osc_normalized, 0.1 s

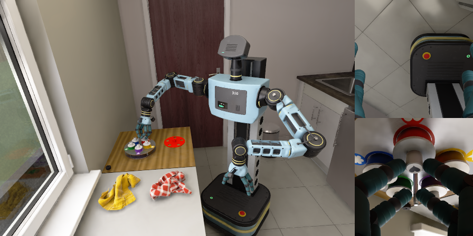R 416 -455 800, 40 3 -91, -9 100 0, 17, tips 19 -16 131, 19 17 132, -19 10 129, -19 -10 129. L 390 197 718, 0 0 -100, 0 -100 0, 112, tips 19 66 131, 19 -66 131, -19 -66 131, -19 66 131. Base. Camera 1186 568 1493, -67 -61 -42, -65 76 -8

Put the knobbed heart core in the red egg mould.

[-0.038, 0.027, 0.036, 0.000, 0.001, -0.073, 0.28, 0.000, -0.081, 0.000, 0.000, 0.074, 0.000, 0.000, 0.087, 0.006, 0.000, -0.086, 0.006, 0.000, 0.000, 0.000, 0.000, 0.000, 0.000, -1.00, 0.000, 0.000, 0.000, 0.000, 0.000, 0.000, 0.000, 0.000, 0.000, 0.000, 0.000, 0.000, 0.000, 0.000, 0.000]
